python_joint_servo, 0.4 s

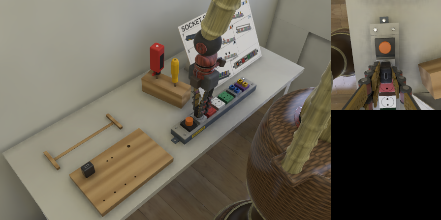R joints -29 8 48 109 0 15 -77, 372 192 87, 0 0 -100, 96 29 0, 23. Torso joints 260. Base. Camera -268 649 879, 62 -31 -72, -44 -90 0
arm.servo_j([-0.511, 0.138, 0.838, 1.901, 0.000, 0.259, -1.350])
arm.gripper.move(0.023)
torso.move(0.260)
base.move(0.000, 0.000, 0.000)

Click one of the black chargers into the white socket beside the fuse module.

arm.servo_j([-0.513, 0.161, 0.850, 1.886, -0.004, 0.239, -1.344])
arm.gripper.move(0.014)
